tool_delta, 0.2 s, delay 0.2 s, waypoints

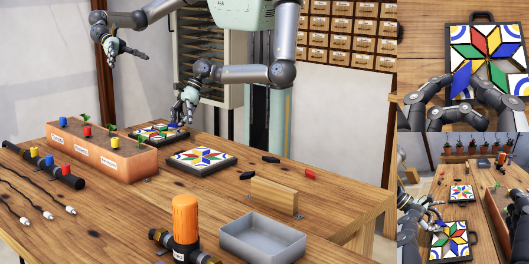R -274 329 1882, 60 32 -73, -76 -7 -65, 126, tips 0 -75 145, 23 74 147, 0 74 147, -23 74 147. L -98 576 1842, -45 81 -37, -62 1 78, 22, tips 0 19 144, 23 -103 128, 0 -21 147, -23 22 98. Base. Camera 646, -1 32 95, 100 2 0

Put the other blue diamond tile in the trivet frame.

R500500499500500500500 L499537513508500490486t500492497i500500500m500514496r500500500 B500501500
